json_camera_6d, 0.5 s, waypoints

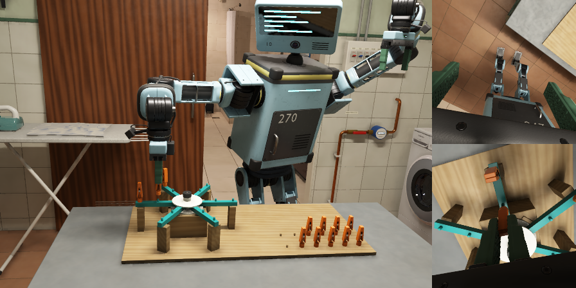R -171 102 1108, -5 96 27, -10 -28 96, 11. L 636 -275 1330, -4 96 27, -88 9 -47, 110. Base. Camera 1445, 4 -96 -27
{"right": {"position": [-0.171, 0.102, 1.108], "rotation": [-0.994, -0.017, -0.105, -0.097, -0.276, 0.956], "gripper": 0.011}, "left": {"position": [0.636, -0.275, 1.330], "rotation": [0.476, 0.257, -0.841, -0.878, 0.094, -0.469], "gripper": 0.110}, "base": [0.000, 0.000, 0.000]}

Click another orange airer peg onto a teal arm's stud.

{"right": {"position": [-0.171, 0.118, 1.111], "rotation": [-0.992, -0.002, -0.126, -0.120, -0.277, 0.953], "gripper": 0.000}, "left": {"position": [0.636, -0.275, 1.330], "rotation": [0.476, 0.257, -0.841, -0.879, 0.094, -0.468], "gripper": 0.110}, "base": [0.000, 0.000, 0.000]}
